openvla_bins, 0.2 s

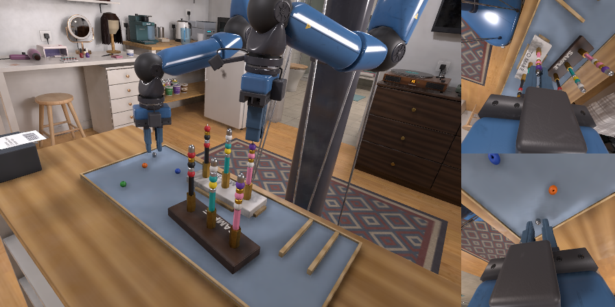R -224 -20 812, -8 89 45, -91 12 -40, 19. L 47 -41 569, -8 89 45, -36 39 -85, 11. Base. Camera 404, 7 -89 -45

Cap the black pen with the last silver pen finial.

128 128 128 128 128 128 52 128 128 127 128 128 128 23 128 128 128
